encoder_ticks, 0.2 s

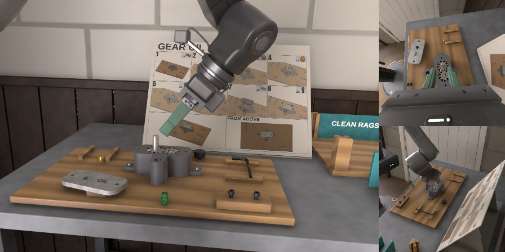R joints 7 48 75 38 73 57, 568 17 111, -10 61 -79, 99 17 1, 28. Torso joints 471. Camera 33 -207 272, 91 31 -27, 33 -94 3
2129,2589,2904,2479,2884,2694,28,471

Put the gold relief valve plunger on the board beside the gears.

2044,2566,2902,2318,2863,2667,27,471
